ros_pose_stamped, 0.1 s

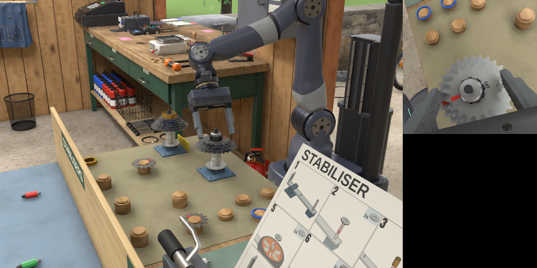R 439 45 1005, 8 57 -82, 99 -14 0, 81. Base. Camera 987 1044 1457, -42 -83 -37, -89 45 -1
pose: {position: {x: 0.4391, y: 0.0454, z: 1.0047}, orientation: {x: -0.721, y: -0.625, z: -0.228, w: 0.196}}
gripper: {position: 0.0809}
base: {forward: 0.0000, left: 0.0000, turn_left: 0.000}

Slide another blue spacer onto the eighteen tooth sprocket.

pose: {position: {x: 0.4400, y: 0.0624, z: 1.0283}, orientation: {x: -0.739, y: -0.602, z: -0.233, w: 0.189}}
